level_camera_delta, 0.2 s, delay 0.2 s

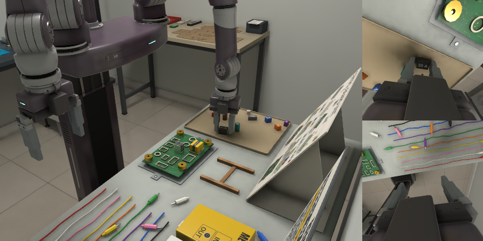R -264 362 559, 0 100 1, -57 1 -82, 94. L 136 580 958, 0 100 0, -93 0 36, 40. Base. Camera 606, -1 50 87, 100 2 0

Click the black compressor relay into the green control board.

R500500500 L499502500500500500500 B500500500
